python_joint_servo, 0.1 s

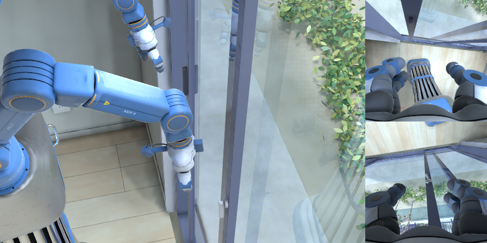R joints 15 18 -2 104 -21 47 -76, 454 -348 1242, 12 1 -99, 33 94 5, 70, tips 0 -48 116, 15 45 118, -15 45 118. L joints -4 34 3 104 -18 30 110, 527 98 1194, 23 -23 -94, 2 -97 25, 69, tips 0 47 116, 15 -45 117, -15 -45 117. Torso joints 404. Camera 153 -1141 2367, 23 62 -75, 93 -36 -1
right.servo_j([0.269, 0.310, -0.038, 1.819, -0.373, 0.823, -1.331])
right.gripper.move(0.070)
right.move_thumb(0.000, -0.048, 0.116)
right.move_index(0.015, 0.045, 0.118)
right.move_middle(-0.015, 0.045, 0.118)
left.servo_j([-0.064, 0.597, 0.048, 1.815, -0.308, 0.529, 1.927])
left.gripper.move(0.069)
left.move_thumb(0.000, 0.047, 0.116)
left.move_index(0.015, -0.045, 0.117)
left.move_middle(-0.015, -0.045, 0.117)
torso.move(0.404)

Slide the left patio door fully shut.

right.servo_j([0.254, 0.308, -0.060, 1.875, -0.366, 0.717, -1.204])
right.gripper.move(0.049)
right.move_thumb(0.000, -0.037, 0.116)
right.move_index(0.015, 0.033, 0.118)
right.move_middle(-0.015, 0.033, 0.118)
left.servo_j([0.007, 0.616, 0.085, 1.882, -0.279, 0.330, 1.887])
left.gripper.move(0.047)
left.move_thumb(0.000, 0.035, 0.116)
left.move_index(0.015, -0.033, 0.117)
left.move_middle(-0.015, -0.033, 0.117)
